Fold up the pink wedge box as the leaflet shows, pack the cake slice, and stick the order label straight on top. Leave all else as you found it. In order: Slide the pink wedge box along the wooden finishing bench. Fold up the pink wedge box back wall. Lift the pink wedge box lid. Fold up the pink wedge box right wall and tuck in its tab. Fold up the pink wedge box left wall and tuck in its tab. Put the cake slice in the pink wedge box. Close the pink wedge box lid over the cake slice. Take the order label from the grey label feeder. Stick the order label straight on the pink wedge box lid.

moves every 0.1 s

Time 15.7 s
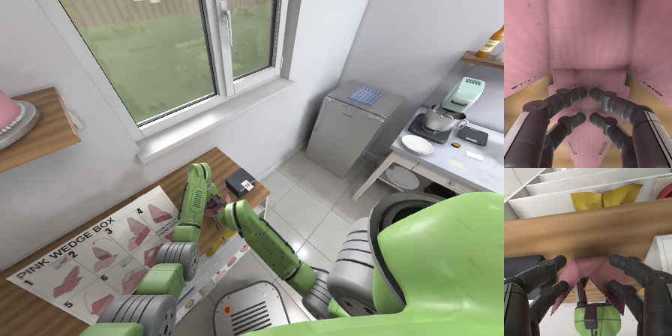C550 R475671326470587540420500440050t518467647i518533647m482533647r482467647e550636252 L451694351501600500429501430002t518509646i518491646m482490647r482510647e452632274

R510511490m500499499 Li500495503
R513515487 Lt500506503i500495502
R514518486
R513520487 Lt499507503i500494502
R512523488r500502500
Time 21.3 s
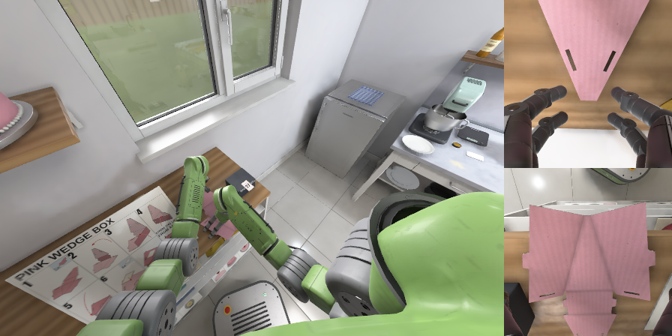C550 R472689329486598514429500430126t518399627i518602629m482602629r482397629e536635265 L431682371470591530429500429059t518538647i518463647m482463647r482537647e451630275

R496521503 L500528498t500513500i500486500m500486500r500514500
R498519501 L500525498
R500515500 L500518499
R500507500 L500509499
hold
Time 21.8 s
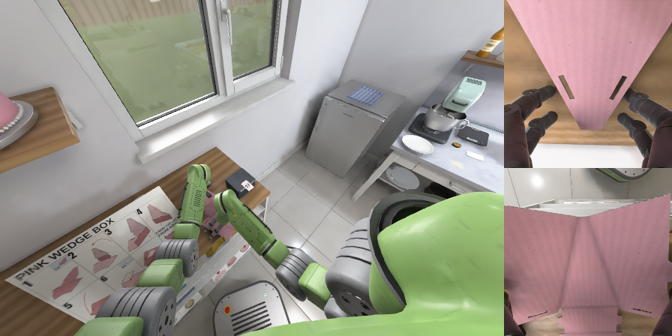C550 R471697330486598515429500430126t518399627i518602629m482602629r482397629e535637266 L431692371470591530429500429079t518548647i518453647m482453647r482547647e451631274

L501499499
R501500498
hold
hold
R500497499501500501500t500506505i500493504m500494504r500507504 Lt500495500i500504500m500505500r500495500
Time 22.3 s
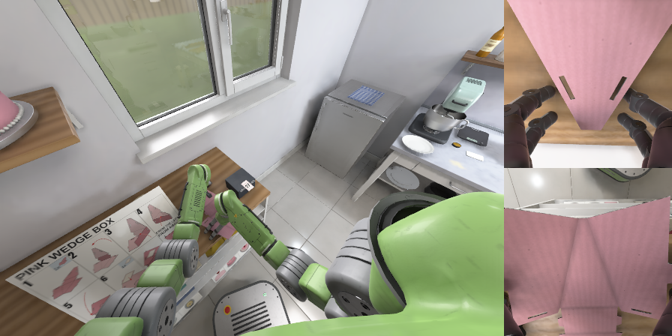C550 R471697330486598515429500430126t518399627i518602629m482602629r482397629e535638266 L431692371470591530429500429079t518548647i518453647m482453647r482547647e451631275

R501495499502500502500t500511510i500487508m500488508r500513508 Lt500489500i500510500m500511500r500490500
R501494498t500511509i500487508m500488507r500512507 Lt500489500i500511500m500512500r500489500
R501494498501500502500t500512509i500488508m500489507r500505503 Lt500490500i500511500m500512500r500488500
R501494498502500502500t500505503i500496503m500496503r500504503 Lt500501500i500512500m500512500r500488500
R501494498503500503500t500503501r500504503 Li500512500m500512500r500488500
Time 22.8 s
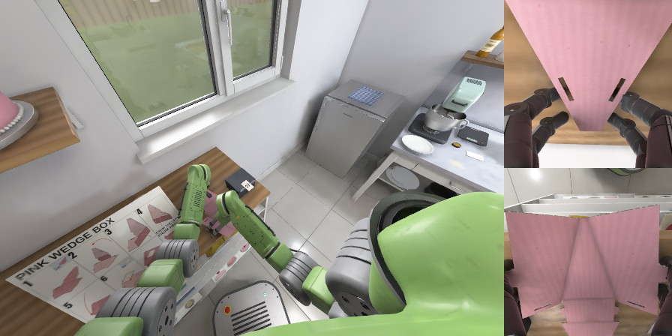C550 R472694330482597518429500430126t518411637i518589637m482591636r482408635e537638264 L431692371470591530429500430054t518536647i518466647m482467647r482533647e451631275

R501495498504500503500t500507504i500493504m500492504r500509505 Lt500504499i500513499m500513499r500487499
R501494498503500503500t500508505i500491505m500491504r500509505 Li500513499m500513499r500487499
R501494498503500503500t500507504i500491504r500509504 L500497499t500494499i500505498m500505498r500495498
R501496498502500502500t500506503i500493503m500494503r500508504 L500494499t500483497i500516494m500515494r500485494
R501498498502500502500t500505502i500494502m500494503r500507503 L499493499t500496500i500503500m500503500r500497500
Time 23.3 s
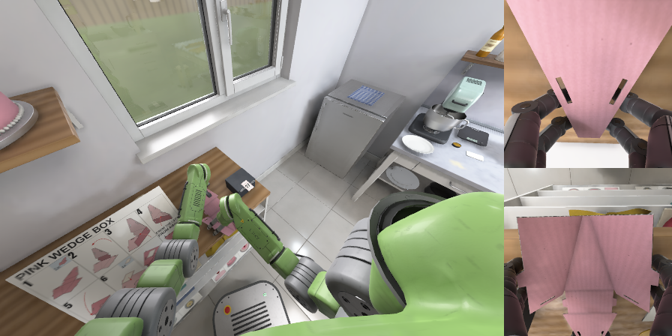C550 R472691329478595523429500430126t518419642i518580642m482583640r482417640e540638260 L431691371470591530429500430035t518533646i518482645m482483644r482517645e451631274

Rt500505502i500493503m500493503r500508503 L500493499t500496501i500501502m500500502
R500501499501500502500t500505502i500492503m500492503r500509503 L501488498499500499500t500498500i500500501m500499501r500501501
R500502499502500502500t500508504i500489505m500488505r500512505 L502482498498501498500t500486497i500514494m500514494r500486494
R501502500t500513506i500482507m500481508r500519508 L504477496497500497500t500478493i500527486m500526487r500474487
R500502499502500501500t500515506i500482507m500481508r500519508 L506474493495500496500t500481494i500524488
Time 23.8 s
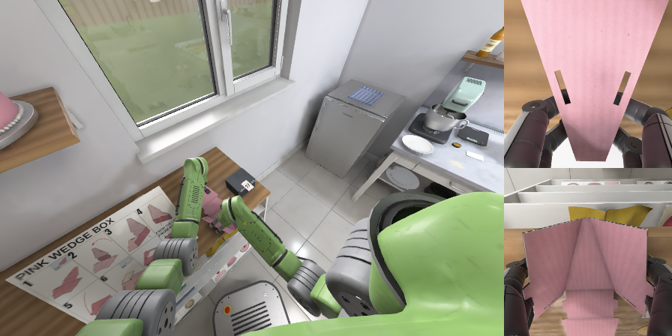C550 R472692329475593526429500430115t518433648i518564648m482569647r482432647e542639259 L432682370474593527429500430000t518514642i518501638m482495641r482506641e451630275

R500502499t500513504i500483506m500481507r500518507 L509472490494500494500t500494498i500509496m500511495r500489495
R501502498500500501500t500510501i500487503m500484504r500516504 L507481492t500493499i500506499m500515494r500485494
Rt500509500i500488501m500485503r500517503 L503493497498500499500t500491498i500507498m500516493r500484493
R501502499500500500500t500508499i500487499m500487501r500515501 L501499499
Rt500486496i500516494m500516495r500485495 Lt500497499i500499501m500507497r500492497
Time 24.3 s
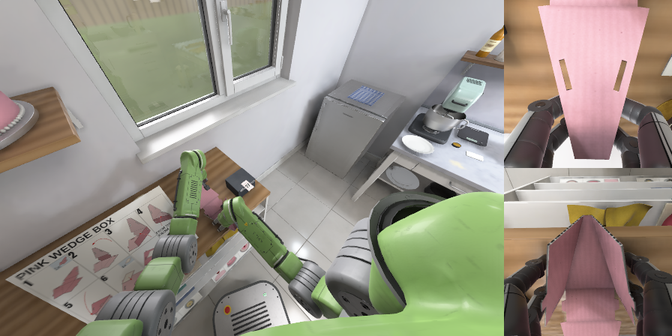C550 R472692329473593527429499430083t518449650i518548652m482548652r482453652e543639258 L434676367478595523429500430000t518512643i518502639m482495643r482506643e451628277

R500500499500500500500i500522493m500522493r500477493 Lt500502501i500492504m500499500r500500501
R500499499i500526492m500525492r500474492
Ri500510497m500516494r500483494 Lr500499500
Ri500501500m500509496r500491496 Li500498501
Ri500497502m500504498
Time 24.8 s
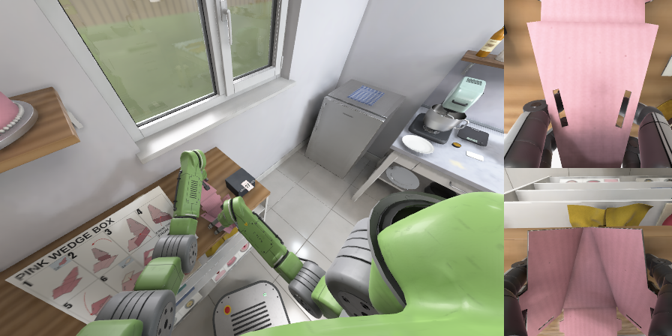C550 R472692329473593526429499430123t518432647i518570645m482577643r482423643e543639258 L434676367478595523429500430004t518514644i518494643m482493643r482507644e450628277

Rm500497501r500505502 L500499499t500501500i500499500r500500499
Ri500498501m500492504r500508504 L501497499t500503501i500497501m500498501r500502500
R500501499m500491504r500509504 L502494497499500499500t500503501i500495501m500497501r500503501
R500501499501500500500m500491503r500508503 L503492496499500498500t500503501r500503501
R501501499m500493502r500507502 L503492496498500498500i500497501m500498501
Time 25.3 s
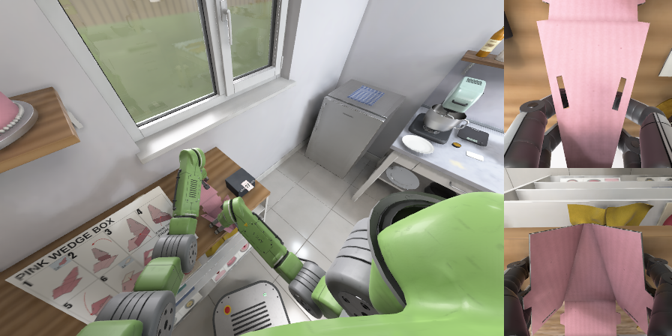C550 R472692329473592527429500430121t518432646i518568647m482569646r482431646e543639258 L435674366480596521429501430012t518518645i518490644m482490644r482510644e450628277

R501502499m500494502 L507488492497500497500i500500501r500501500
R500502499501500500500 L513479486495500495500t500498500i500502500m500502500r500498500
Rr500503501 L519476481493500494500i500504499m500504499r500497499
R501500499 L522478478493499494500t500496499i500505498m500505498r500495498
L522482477493499494500
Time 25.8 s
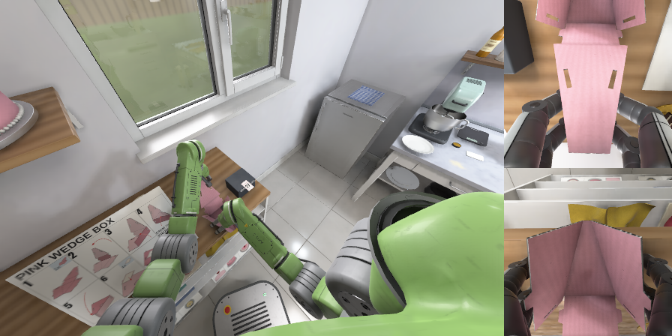C550 R472692329473592528429500430121t518432646i518568647m482566647r482433647e544639257 L444663357489599512429501430006t518515645i518493644m482493644r482507643e452625276

Rm500499501 L522486477493500493500i500502499m500502499r500498499
L522490478493500493500t500501500i500499500m500500499r500500501
Rr500501501 L521493479493500494500i500498501m500499501r500501501
Rm500499500 L518496481493500495500t500503501i500496501m500497501r500502501
Re499501501 L516499483494500495500r500502501e502490494
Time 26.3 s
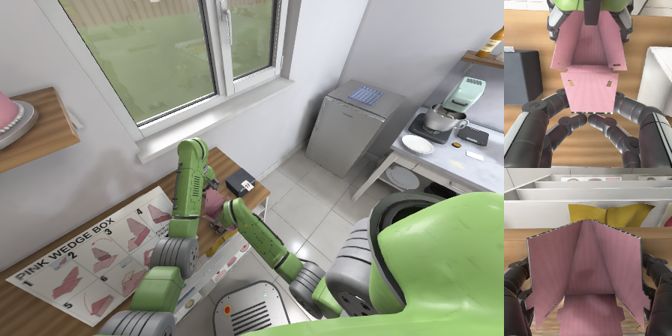C550 R472693329473592528429500430121t518432646i518568647m482567647r482433647e544640257 L455660346500600501429500430009t518516645i518492644m482491644r482508644e453623273

Rm500500499r500501500e499502501 L513500486496500496500t500500502i500491503m500492503r500508503e501490494
L509500490497500497500r500507502
Rm500501500 L505501494
L501500498499500499500
Rr500500501 L500499499i500499500m500499500r500501500
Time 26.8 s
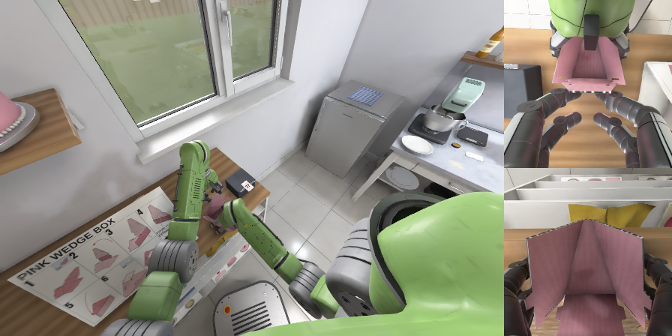C550 R472694329473592528429501430121t518432646i518568647m482568647r482433647e543641257 L459661343504600497429500430016t518516647i518484647m482484647r482515647e454621271

Rr500499500
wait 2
Rr500501500
hold
Re499501501 Le500495500
hold
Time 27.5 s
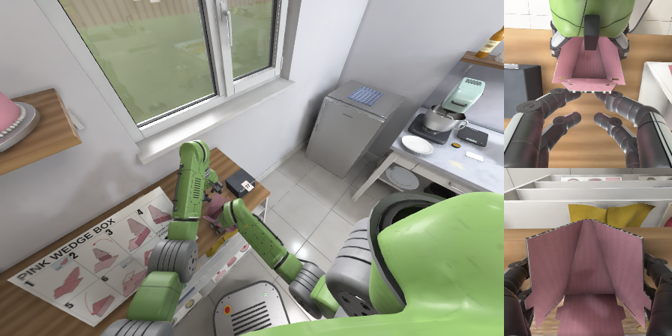C550 R472694329473592528429501430121t518432646i518568647m482568647r482432647e543641257 L459661343504600497429500430016t518516647i518484646m482484647r482516647e454620271

hold
hold
Rt500501500i500499500 L501500498
Rt500507500i500493500m500501500r500499500 L501500497
Rt500512500i500488500m500501500 L501499497500499500500
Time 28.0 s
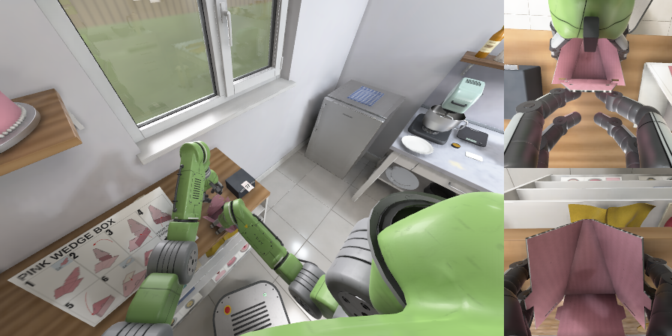C550 R472694329473592528429501430112t518436647i518564647m482569647r482432647e543642257 L459661342504600497429500429016t518516647i518484646m482484647r482516647e454620270

Rt500511500i500489500m500499500e499501501 L502499497e500495499
Rt500507500i500489500m500499500
Rt500504500i500488500
Rt500504500i500488500
Rt500504500i500488500
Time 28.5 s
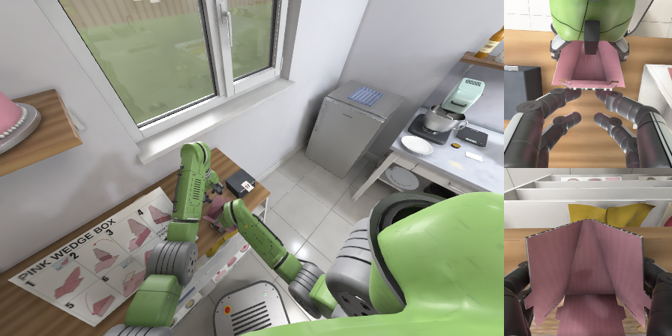C550 R472694329473592528429500430084t518447647i518547647m482569647r482431647e543642258 L459661342504600497430500429016t518516647i518484646m482484647r482516647e454619270

Rt500504500i500488500
Rt500504500i500488500 L500499499
Rt500504500i500488500
Rt500504500i500489500
Rt500503500i500495500
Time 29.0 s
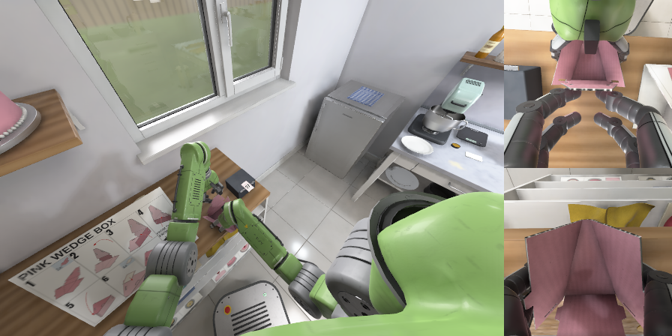C550 R472694329473592528429500430063t518453646i518532647m482569647r482431647e543642258 L459661342504600497430500429016t518516647i518484646m482484647r482516647e454619270

Rt500503500i500501500
Rt500503500i500501500
Rt500503500i500501500
Rt500503500
Rt500503500
hold
Rt500502500
hold
Rt500493500i500494499m500494502r500506502
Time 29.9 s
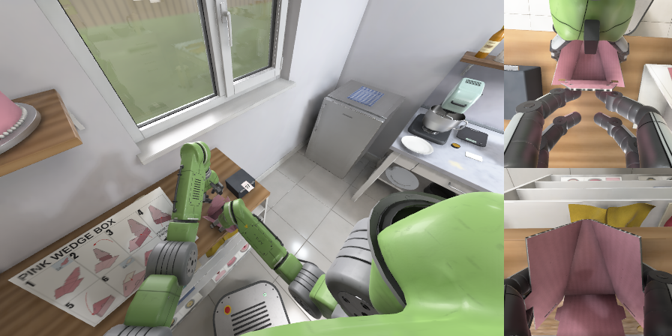C550 R472694329473592528429500430058t518459646i518533647m482569647r482431647e543642257 L459661342504600497430500429016t518516647i518484646m482484647r482516647e454619270

Rt500497500i500488498m500487503r500513503
Rt500502500i500483496m500482503r500519504
Rt500506500m500485502r500516503
Rt500506500i500489497m500490501r500512501
Rt500505500i500493499m500493500r500508500
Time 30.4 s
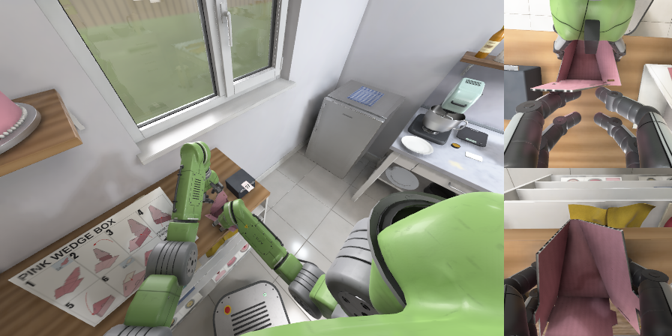C550 R472694329473592528429501430044t518460647i518520644m482550650r482448650e543642257 L459661342504600497430500429016t518516647i518484646m482484647r482516647e454619270

Rt500509499i500489498m500491498r500510498
Rt500510499i500488498m500491498r500509498
Rt500511498i500486497m500492498r500509498
Rt500513498i500483496m500490498r500509498
Rt500513497i500482495m500490497r500509498
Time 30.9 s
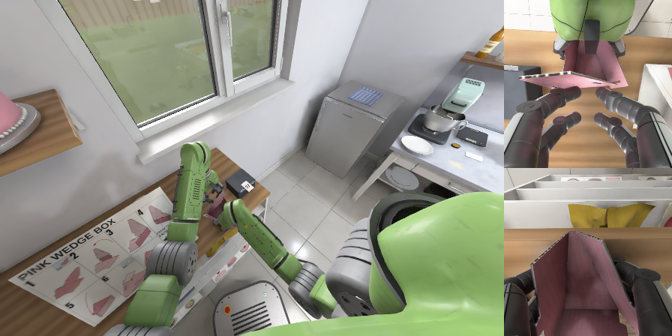C550 R472694329473592528429500430030t518468646i518514645m482538647r482459648e543642257 L459661342504600497430500429016t518516647i518484646m482484647r482516647e454619270

Rt500513498m500494499r500507499
Ri500482493m500499499
hold
hold
hold
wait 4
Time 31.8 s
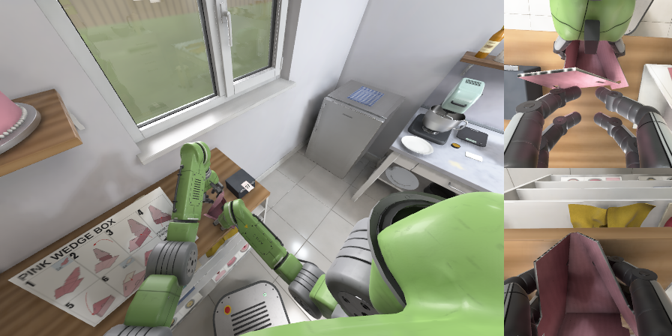C550 R472694329473592528429500430028t518470646i518513646m482534646r482461647e543642257 L459661342504600497430500429016t518516647i518484646m482484647r482516647e454619270

R500499499499500500500t500507499i500489496r500503500 L492499506
R500499500498499499500t500501500i500498499r500501500 L485499514501500501500
R499500500498499498500t500499500i500501500m500501500r500499500 L482499517502500502500
R498500499498499497500t500499500i500501500m500502500r500498500 L482499517502500502500
R497499498497500497500t500498500i500502500m500503500r500498500 L482498516502500502500
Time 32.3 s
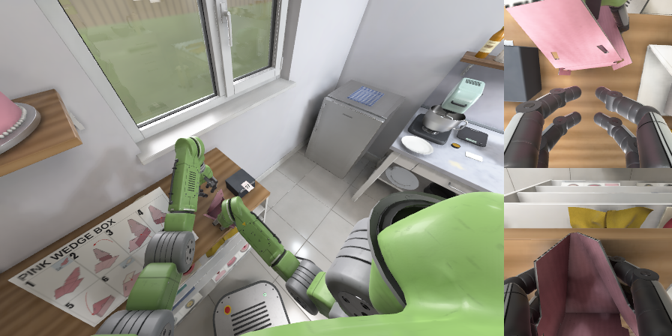C550 R471694329476594524430500429032t518468647i518515646m482535646r482460647e542642259 L451661350502600498430500429016t518516647i518484646m482484647r482516647e452618275

R497499497497500497500t500498500i500502500m500503500r500497500 L484498515502500502500
R497499497497500496500t500493500i500511500m500509501r500492500 L490499508
R497499497496500496500t500487500i500521500m500516501r500488500
R497500497496500497500t500484500i500531500m500520500r500484500
R497500497497500497500t500483500i500531500m500519500r500483500 L501499499
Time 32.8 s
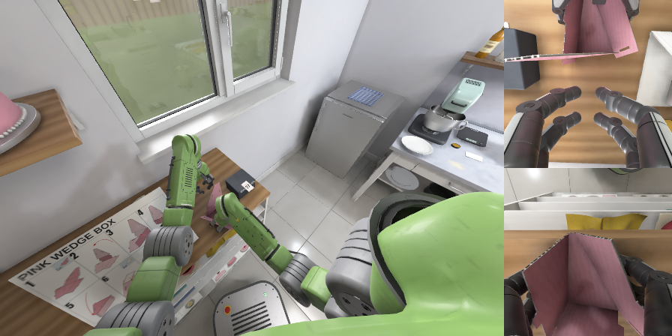C550 R470695328482597518429500429072t518452647i518540647m482554647r482445647e537641263 L447661353500600500430500429016t518516647i518484646m482484647r482516647e450617279

R498499497t500483500i500527500m500516500r500482500
R498499497t500483500i500522500m500516500r500482499
R497500497t500482499i500520499m500516498r500483495
R498500497t500489499m500510498r500490496
R499499497t500495500m500503500r500496498
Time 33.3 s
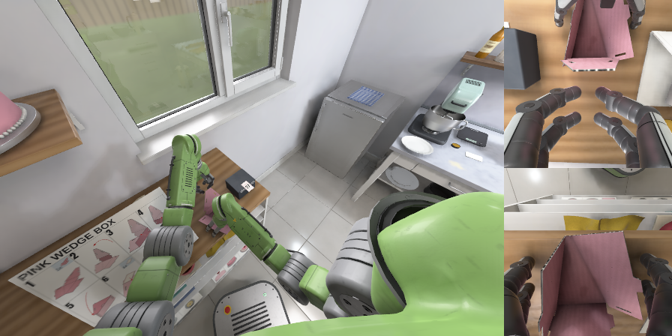C550 R469695327483597517430500429126t518428646i518572646m482576645r482421644e536640264 L448661354500600500430500429016t518516647i518484646m482484647r482516647e450617279

Rm500498501r500501501
Ri500501500m500497501r500503502
Rr500505502
Rt500503500i500496501r500503502
R501499499500497500500t500509500i500490500m500494500r500508501
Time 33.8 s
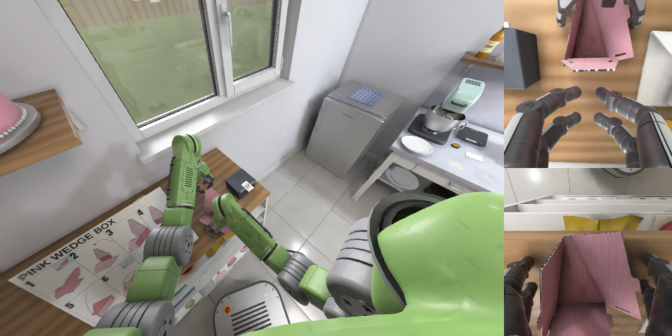C550 R469695326483597517430500429126t518428647i518572646m482573646r482425646e536640264 L448661354500600500430500429016t518516647i518484646m482484647r482516647e450617279

R501499499500495500500t500511500i500488500m500488500r500511501
R501499499t500510499i500489499m500488500r500512500
R501498500500499500500t500507500i500489500m500488500r500512500
R501497500t500505500i500488500m500488500r500511500
R501497500t500504500i500487500m500488500r500512500
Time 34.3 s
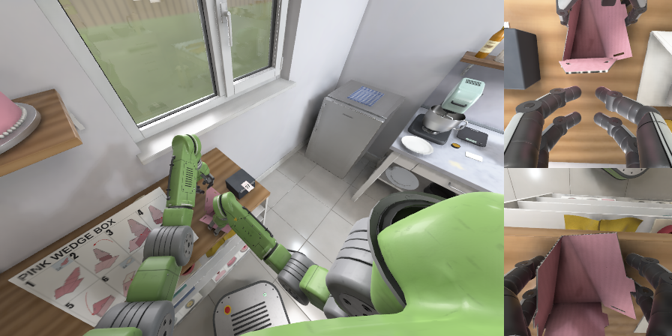C550 R469694327482597516433500426093t518443647i518552647m482554647r482443647e536640264 L448661354500600500430500429016t518516647i518484646m482484647r482516647e450617279

R502496501499500499500t500505500i500488500m500488500r500512500
R503494502t500506500i500488500m500502500r500498500
R503494502499500499500t500508500i500488500
R503494502t500509500i500488500
R503495503500500499500t500509500i500488500
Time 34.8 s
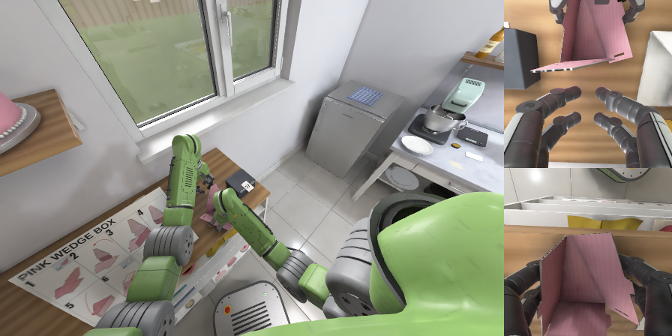C550 R470691328484598515433500426064t518454647i518534647m482554647r482443647e536639265 L448661354500600500430500429016t518516647i518484646m482484647r482516647e450617279

R503497503t500509500i500488500
R503498503499500499500t500508500i500488500
R503499502t500508500i500495500
R503500502t500511500i500495500 L500499499
R503500501t500512500
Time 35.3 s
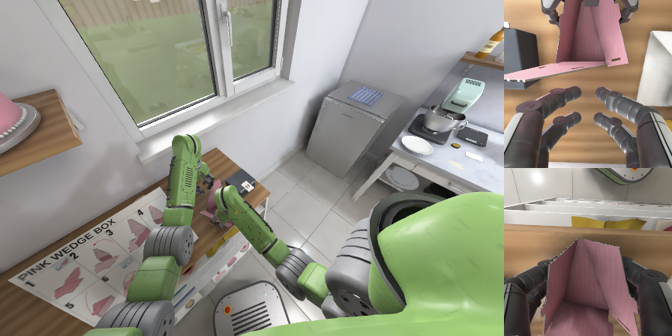C550 R472691330485598514433500426042t518466647i518523647m482554647r482443647e535639266 L448661354500600500430500429016t518516647i518484646m482484647r482516647e450616279

Rt500512500i500499500
Rt500502499i500496499m500496500r500504500
Rt500504498i500490497m500487500r500513500
Rt500508497i500484495m500480500r500520500
Rt500510497i500486495m500482499r500518500
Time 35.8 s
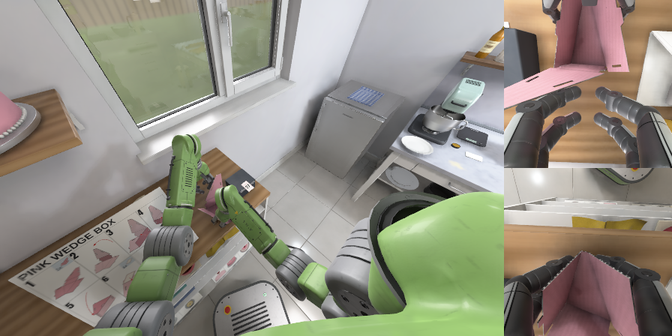C550 R472691330485598514433500426016t518479645i518511644m482540647r482457647e535639266 L448661354500600500430500429016t518516647i518484646m482484647r482516647e450616279

Rt500510498i500486496m500486499r500514499
Rt500509498i500488497m500489498r500511498
Rt500505500i500493500m500496499r500504499
Rt500504501i500495501m500497500r500503500
Rt500504500i500495500m500498500r500502500
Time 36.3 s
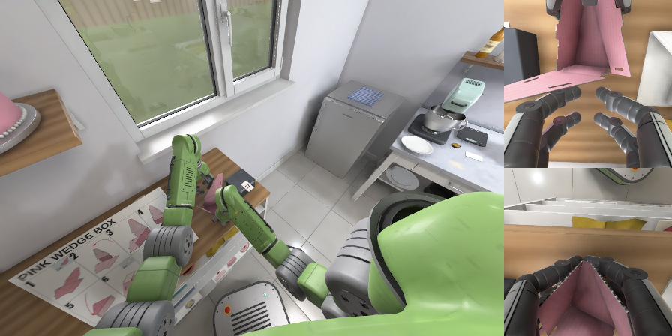C550 R472691330485598514433500426000t518488645i518501643m482528645r482469646e535639266 L448661354500600500430500429016t518516647i518484646m482484647r482516647e450616279

Rt500497501i500512502m500501501r500499501
Rt500503501i500498501
Rm500502501
Rt500497500i500509501r500499500
Rt500504499i500494499m500499500r500501500
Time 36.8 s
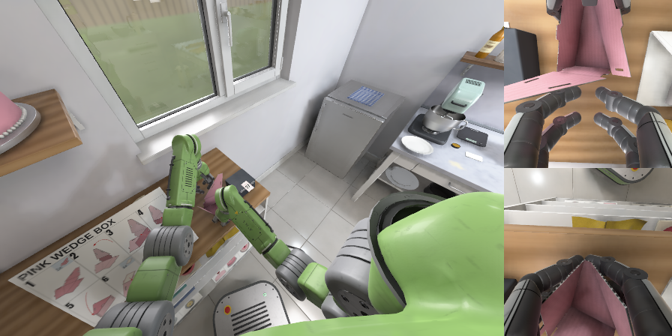C550 R472691330485598514433500426003t518487646i518506645m482530646r482467646e535639266 L448661354500600500430500429016t518516647i518484646m482484647r482516647e450616279

Rt500497500i500502500m500499500
Rt500495501i500509501m500501500r500499500
Rt500502500i500495500
Rt500494500i500513501m500491500r500511500
Rt500495500r500513500
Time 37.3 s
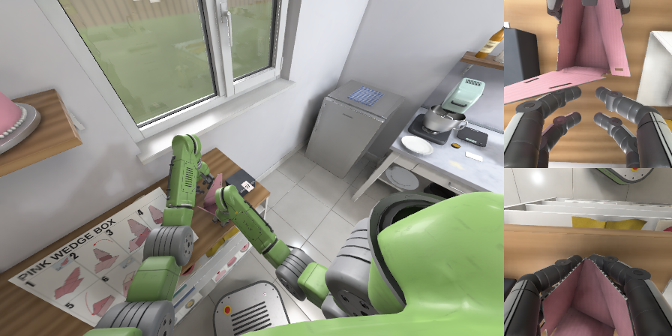C550 R472691330485598514433500426005t518486646i518508647m482529646r482468646e535639266 L448661354500600500430500429016t518516647i518484646m482484647r482516647e450616279

Ri500514500r500513500
Ri500507500m500494500r500509500
Rm500495500r500507499
hold
hold
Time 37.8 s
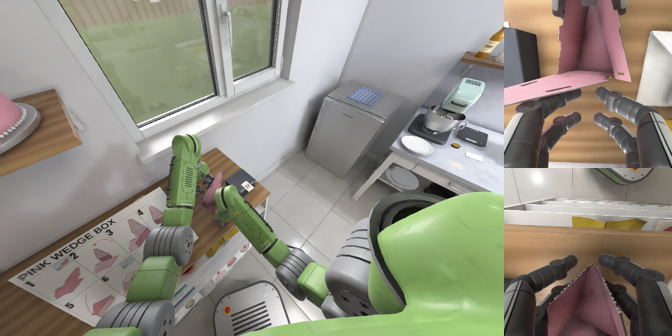C550 R472691330485598514433500426024t518480646i518521647m482520647r482481647e535639266 L448661354500600500430500429016t518516647i518484646m482484647r482516647e450616279

Ri500499500
Rm500497499
hold
hold
Rr500502500
Rr500501500
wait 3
R500502499t500494500i500506500m500504499r500494499 L497499502
R499505498t500488500i500512500m500511499r500487499 L493499505
R498506497t500484500i500516500m500519499r500479499 L491499506
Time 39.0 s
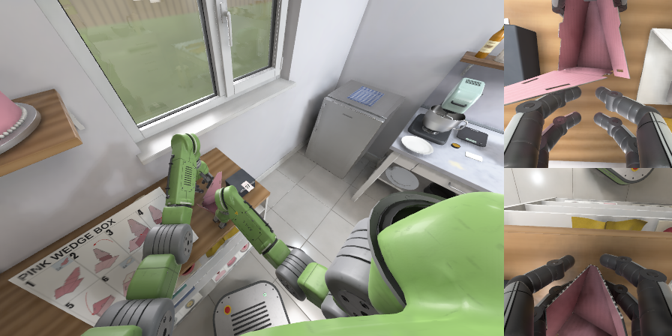C550 R472691330485598514433500426029t518477646i518522647m482521646r482479646e535639266 L447661355500600500430500429016t518516647i518484646m482484647r482516647e449616280

R498505497t500483500i500518500m500521500r500480500 L491500507
R497503496t500483500i500519500m500519500r500482500 L492500507
R497502495t500482501i500519500m500518501r500483501 L492499505
R497502494t500482500i500519499m500518500r500483500 L495498502
R497501494t500485500i500519500m500518500r500482500 L499499500
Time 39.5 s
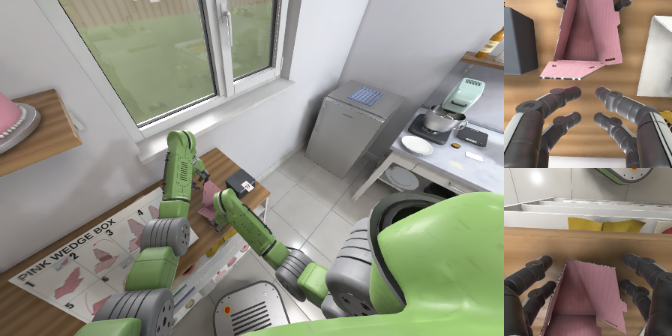C550 R470694328485598514433500426084t518450647i518549647m482550647r482450647e535640265 L442661358500600499430500429016t518516647i518484646m482484647r482516647e448614283

R497500495t500483500i500519500m500518500r500482500
R497499495r500487500
R497499495
R497499496t500497500
hold
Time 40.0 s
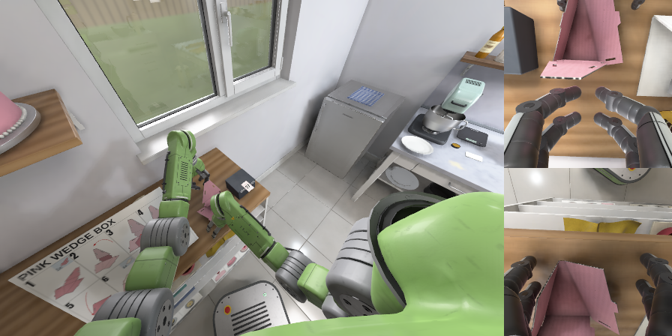C550 R469694326485598514433500426125t518430647i518571647m482571647r482429647e535640265 L442661359500600500430500429016t518516647i518484646m482484647r482516647e448614283

hold
R500500499
Rt500501500
R500499500t500497500i500503500m500503500r500497500 L500499500
R501498507501503501500t500492497i500509497m500509497r500491497 L494499506500501500500
R500497516502506501500t500486493i500513493m500514493r500486493 L488499512
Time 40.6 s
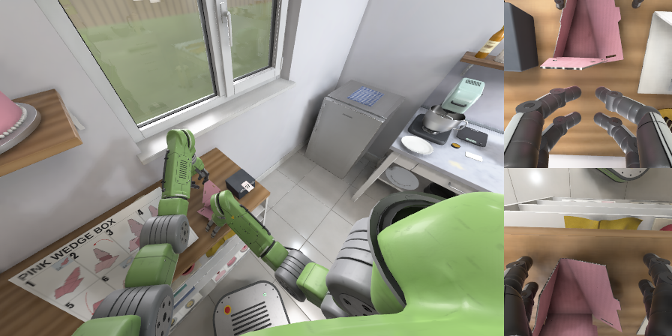C550 R468694327484598514432500427126t518425646i518575646m482574646r482426646e534640266 L441661360500600500429500429016t518516647i518484646m482484647r482516647e447613285

R494497522501506501500t500489493i500511493m500512493 L485500515500501500500
R487497524 L486500515500502500500
R483496523 L491499509
R482496521
R484496517
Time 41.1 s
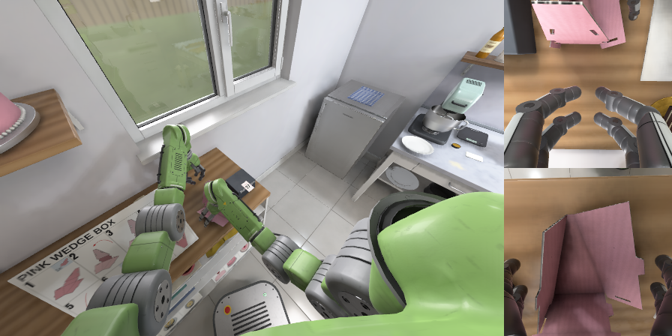C550 R461692340485598516428500431126t518414639i518586639m482586639r482414640e526637275 L435661366500600499428499431016t518516647i518484646m482484647r482516647e445608290

R487496512
R493497506
R498498501
hold
hold
R500500499t500505503i500498501m500496502r500504502
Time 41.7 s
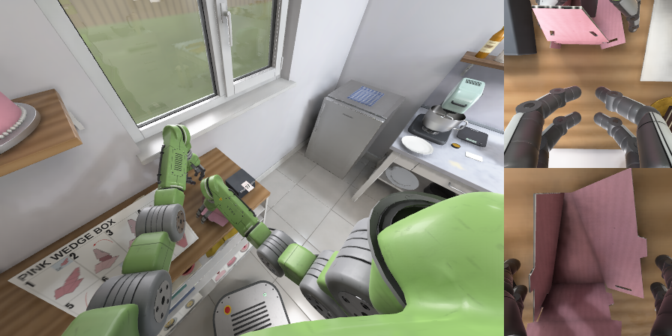C550 R458692343484597516428500431126t518414639i518586639m482586639r482414640e522635279 L435661366500600499428500431016t518516647i518484646m482484647r482516647e444609290

R500500498t500510506i500493505m500491506r500509506
Rt500513507i500489507m500488507r500512507
R499499498t500510504i500489506m500488505r500512505
R500499499t500507502i500488504m500487503r500514503
Ri500488502m500501500r500499500
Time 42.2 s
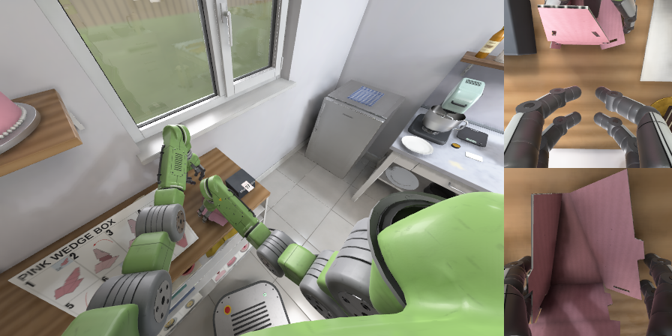C550 R457692343484597516428500431126t518429647i518573646m482573646r482428646e522635278 L435661366500600499428500431016t518516647i518484646m482484647r482516647e444609290

R503500501t500503500i500488500
R503500502t500504500i500489500r500494499
R504499502t500507500i500489500
R504499503t500510500i500489500
R505499503t500509500i500489500
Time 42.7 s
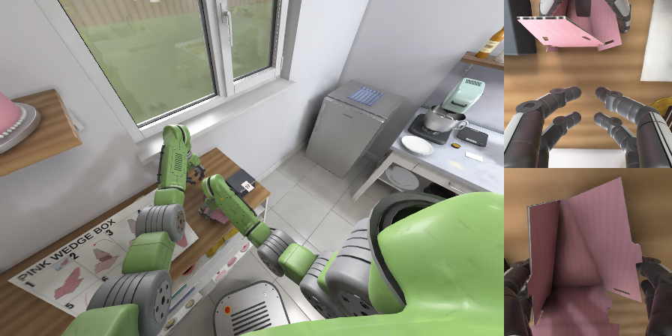C550 R459692345484597516428500431102t518438647i518555647m482577645r482424646e523635279 L435661366500600499428500431016t518516647i518484646m482484647r482516647e445609290

R505499503t500506500i500489500
R505499503t500504500i500489500
R504500503t500503500i500488500
R503500502t500502500i500501500
Rt500496501i500497500m500491503r500508503
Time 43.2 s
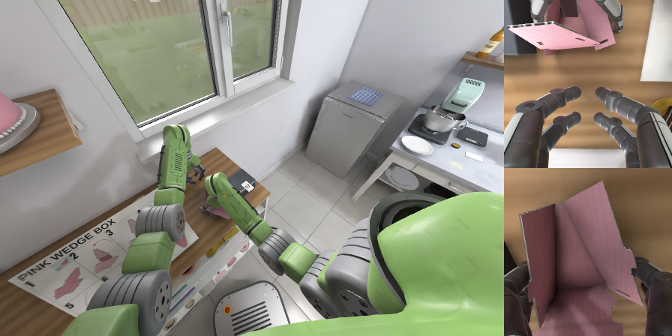C550 R461692347484597516428500431081t518445647i518542647m482577645r482424646e523635280 L435661366500600499428500431016t518516647i518484646m482484647r482516647e444609290

Rt500501501i500492499m500484505r500515505
Rt500507501i500482497m500477506r500522506
Ri500484498m500482504r500518504
Rt500508500i500488498m500485502r500515502
Rt500506500i500493499m500490500r500511500
